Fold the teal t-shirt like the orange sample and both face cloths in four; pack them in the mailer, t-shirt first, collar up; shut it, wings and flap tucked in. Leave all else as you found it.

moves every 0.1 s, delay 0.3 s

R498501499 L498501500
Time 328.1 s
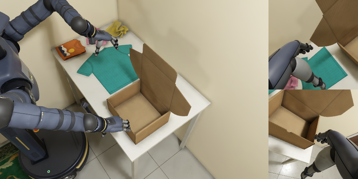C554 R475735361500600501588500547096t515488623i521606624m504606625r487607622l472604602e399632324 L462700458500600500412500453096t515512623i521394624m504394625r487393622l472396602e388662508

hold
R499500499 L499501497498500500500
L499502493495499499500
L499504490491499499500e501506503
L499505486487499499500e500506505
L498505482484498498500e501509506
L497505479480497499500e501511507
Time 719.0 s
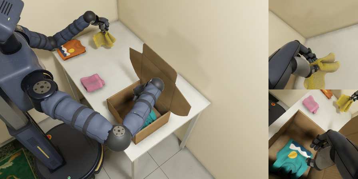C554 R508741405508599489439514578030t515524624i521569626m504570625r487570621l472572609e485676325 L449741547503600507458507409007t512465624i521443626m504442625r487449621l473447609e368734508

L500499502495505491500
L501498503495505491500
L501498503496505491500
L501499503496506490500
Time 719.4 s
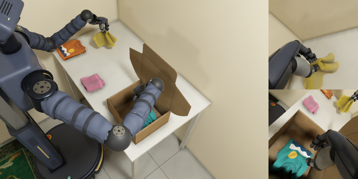C554 R508741405508599489439514578030t515524624i521569626m504570625r487570621l472572609e485676325 L449741548514599501454507412007t513465624i521443626m504442625r487449621l473447609e364736508

L501499502495506490500
L500499503495505490500
L501499503495505491500
L501500502496505492500
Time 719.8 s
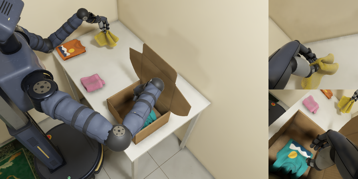C554 R508741405508599489439514578030t515524624i521569626m504570625r487570621l472572609e485676325 L450741549527596492447508415007t513465624i521443626m504442625r487449621l473447609e360737507

L501499502497504493500
L500500501497503494500
hold
L500500500
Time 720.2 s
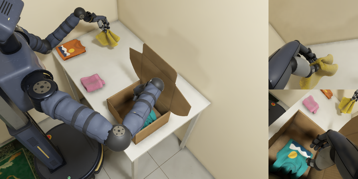C554 R508741405508599489439514578030t515524624i521569626m504570625r487570621l472572609e485676325 L451740549539591484442510419007t514465624i521443626m504442625r487449621l473447609e356739506

hold
hold
hold
hold
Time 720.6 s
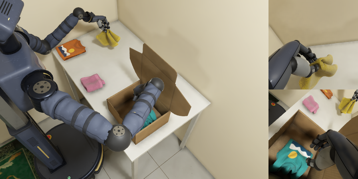C554 R508741405508599489439514578030t515524624i521569626m504570625r487570621l472572609e485676325 L451740550542589481441511420007t514465624i521443626m504442625r487449621l473447609e355739506

hold
hold
hold
hold
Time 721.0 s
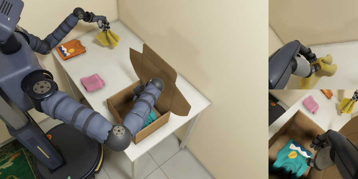C554 R508741405508599489439514578030t515524624i521569626m504570625r487570621l472572609e485676325 L451740550542589481441511420007t514465624i521443626m504442625r487449621l473447609e355739506

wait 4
L500500501
L499500506
L499499512
L500499515
L500500516
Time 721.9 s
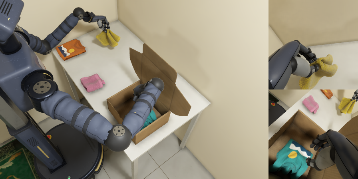C554 R508741405508599489439514578030t515524624i521569626m504570625r487570621l472572609e485676325 L452740550542589481441511420007t514465624i521443626m504442625r487449621l473447609e355739506

L499500516
L499500516
L500501516
L500501516
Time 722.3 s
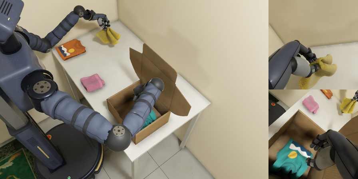C554 R508741405508599489439514578030t515524624i521569626m504570625r487570621l472572609e485676325 L451740555542589481441511420007t514465624i521443626m504442625r487449621l473447609e356737508

L500500515
L500501515
L501501514
L501501512
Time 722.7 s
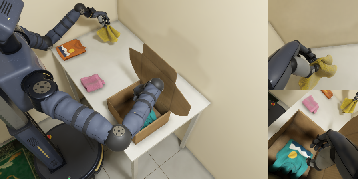C554 R508741405508599489439514578030t515524624i521569626m504570625r487570621l472572609e485676325 L451740563542589481441511420007t514465624i521443626m504442625r487449621l473447609e357735511

L502502510
L502504509
L503509508501500499500
L503514506
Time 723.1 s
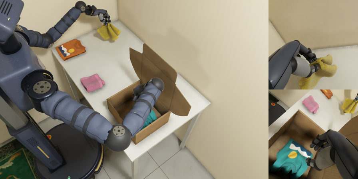C554 R508741405508599489439514578030t515524624i521569626m504570625r487570621l472572609e485676325 L452741569542589481441510420007t514465624i521443626m504442625r487449621l473447609e358732513

L501516502501500499500
L498516497502500499500
L494513490502500499500
L491510484502500499500
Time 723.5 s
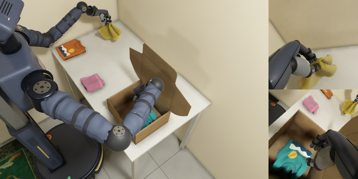C554 R508741405508599489439514578030t515524624i521569626m504570625r487570621l472572609e485676325 L453744572542589482441512420007t514465624i521443626m504442625r487449621l473447609e360732514

L490507482502500499500
L490505482502500499500
L490505483502500499500
L490506483502500500500
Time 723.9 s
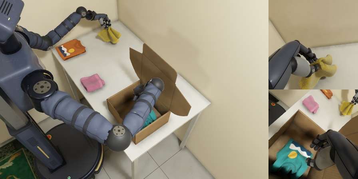C554 R508741405508599489439514578030t515524624i521569626m504570625r487570621l472572609e485676325 L451750569544589484441515420007t514465624i521443626m504442625r487449621l473447609e355736510

L490506483502500500500
L490507483503500500500
L491508483503499500500
L491509484503499501500
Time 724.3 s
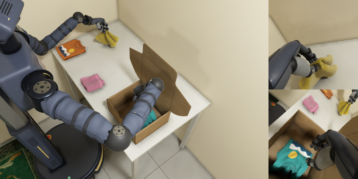C554 R508741405508599489439514578030t515524624i521569626m504570625r487570621l472572609e485676325 L447753561545589487442518421007t514464624i521443626m504442625r487449621l473447609e349741504

L492510484503500501500
L492511485503500501500
L492512486503500501500
L493513486503499501500
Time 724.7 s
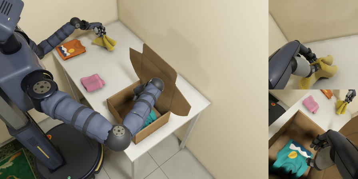C554 R508741405508599489439514578030t515524624i521569626m504570625r487570621l472572609e485676325 L442756554544589492442521421007t514464624i521443626m504442625r487449621l473447609e343744498

L493513487503499501500
L493513487504500501500
L494513488504499501500
L494512488504499502500
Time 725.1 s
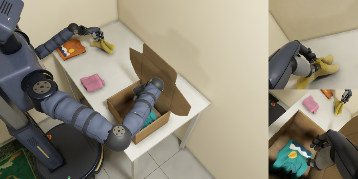C554 R508741405508599489439514578030t515524624i521569626m504570625r487570621l472572609e485676325 L439762548543590496443524422007t514464624i521443626m504442625r487449621l473447609e338747491

L494512489504499502500
L495513489504499502500
L495512489504499502500
L495511490504499502500
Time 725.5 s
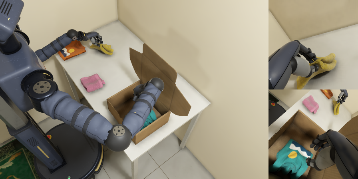C554 R508741405508599489439514578030t515524624i521569626m504570625r487570621l472572609e485676325 L436767543541591502443527423007t514464624i521442626m504442626r487449621l473447609e335749484

L495511490503499502500
L495510490504499501500
L495509490504498501500
L495508491504498502500
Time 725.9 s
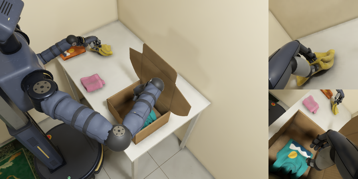C554 R508741405508599489439514578030t515524624i521569626m504570625r487570621l472572609e485676325 L434772538538592508443530423007t514464624i521442626m504442626r487449621l473447609e333751477

L495507491504499502500e495501489
L495506491504499501500e492500493
L496505492503499501500e493499494
L497504493503499501500e495499495
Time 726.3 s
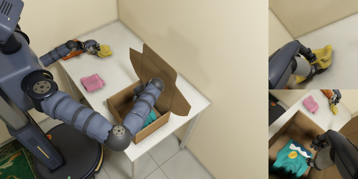C554 R508741405508599489439514578030t515524624i521569626m504570625r487570621l472572609e485676325 L432776534536592514444533424007t514464624i521442626m504442626r487449621l473447609e332752469

L498503496e497500496
hold
L500500500
hold
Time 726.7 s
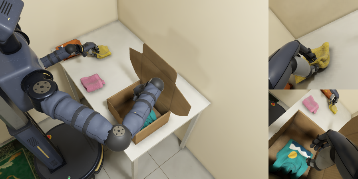C554 R508741405508599489439514578030t515524624i521569626m504570625r487570621l472572609e485676325 L430778531534592519445536425007t514464624i521442626m504442626r487449621l473447609e329752466

Rt500497500i500503500m500503500r500503500l500503500
R499503502 L499499500t501496499i500501499m500498500r500493501l499493501
R497506504 L499498499t501511500i500488500m500487500r500481502l499484501
R496508505 L499497499t501521500i500480499m500481499r500477501l498476500
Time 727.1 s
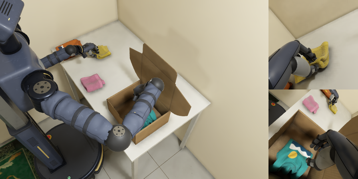C554 R508741405508599489439514578030t515524624i521569626m504570625r487570621l472572609e485676325 L430779531534592520445536425007t514464624i521442626m504442626r487449621l473447609e329752466

R495509506501500500500 L499497499t501522500i500480499m500483499r501484499l499480499
R495510506 L499497499t500514500i500488499r501490499l501487499
R496511506501500499500 L499497498t500505500r500493499l502493499
R496512506501500499500 L499497498
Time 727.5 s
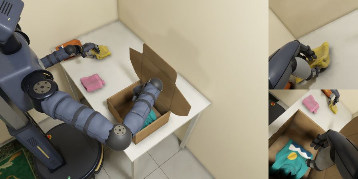C554 R507744406508599489439514578036t515521624i521572626m504572625r487573621l472574609e485677326 L429778530534592520445536425026t515472624i521432626m504431626r487433623l471432611e328752466

R495512506502500500500
R496513506 L500497499
R496514506 L499496498
R497515505501499500500 L500493498499500501500
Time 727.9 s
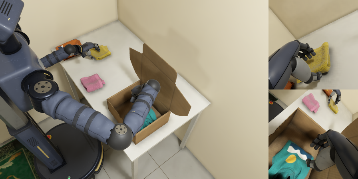C554 R505748409509599491439513579036t515521624i521572626m504572625r487573621l472575609e486679328 L429777530534592520445536425051t515486624i521420625m504421625r487421622l472418609e328752465

R497515503e501503503 L500489499499501503500
R498515502501500499500e501503503 L500485499499501504500
R499515502e501503503 L498484498498501504500
R499515502501500500500 L497484497498501504500
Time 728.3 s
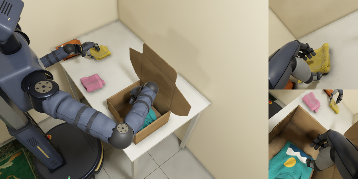C554 R503754412509599493439511578036t515521624i521572626m504572625r487573621l472575609e486681330 L429775529533592519445536425050t515486624i521420625m504421625r487420621l473418609e328752466

R499515502 L496483498498501505500
R499515501 L495484498498502505500
R499514501 L493485498499504505500
R499514501 L489487498499505505500
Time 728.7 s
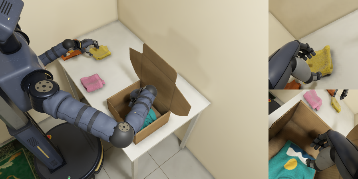C554 R503762413509599494439510578036t515521624i521572626m504572625r487573621l472575609e487683331 L428768528527595516441530425050t515486624i521420625m504421625r487420621l473418609e329751470

R499513501 L487488498498505505500
R500512501 L486489498498505504500
R500511500 L486491498499504504500
R500510500 L486494498499503504500
